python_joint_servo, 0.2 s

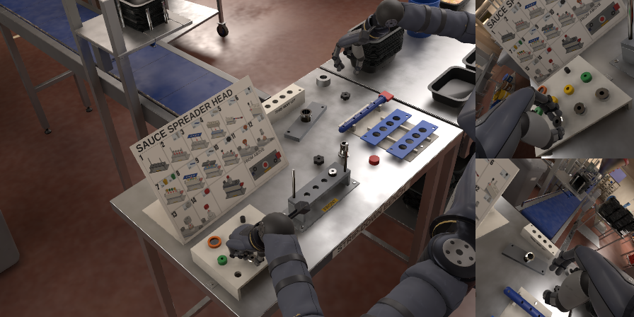R joints 129 65 -104 103 86 -80 42, 540 -340 227, 0 0 -100, 100 -9 0, 35, tips 15 22 125, 23 72 126, 6 72 125, -10 40 66, -21 39 60. L joints 101 78 -94 124 74 -63 37, 486 298 71, 0 0 -100, -97 22 0, 17, tips 15 -31 124, 24 -63 126, 6 -63 125, -10 -40 63, -21 -39 56. Torso joints 625. Base. Camera 5 916 1070, 47 -59 -66, -83 -55 -9
right.servo_j([2.260, 1.136, -1.816, 1.796, 1.499, -1.397, 0.737])
right.gripper.move(0.035)
right.move_thumb(0.015, 0.022, 0.125)
right.move_index(0.023, 0.072, 0.126)
right.move_middle(0.006, 0.072, 0.125)
right.move_ring(-0.010, 0.040, 0.066)
right.move_little(-0.021, 0.039, 0.060)
left.servo_j([1.766, 1.364, -1.645, 2.161, 1.293, -1.106, 0.650])
left.gripper.move(0.017)
left.move_thumb(0.015, -0.031, 0.124)
left.move_index(0.024, -0.063, 0.126)
left.move_middle(0.006, -0.063, 0.125)
left.move_ring(-0.010, -0.040, 0.063)
left.move_little(-0.021, -0.039, 0.056)
torso.move(0.625)
base.move(0.000, 0.000, 0.000)

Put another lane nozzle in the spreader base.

right.servo_j([2.259, 1.137, -1.816, 1.796, 1.499, -1.397, 0.736])
right.gripper.move(0.036)
right.move_index(0.023, 0.073, 0.126)
right.move_ring(-0.010, 0.040, 0.065)
left.servo_j([1.818, 1.333, -1.589, 2.151, 1.363, -1.190, 0.650])
left.gripper.move(0.002)
left.move_thumb(0.016, -0.041, 0.122)
left.move_index(0.023, -0.056, 0.124)
left.move_middle(0.006, -0.058, 0.123)
left.move_ring(-0.010, -0.040, 0.060)
left.move_little(-0.020, -0.040, 0.054)
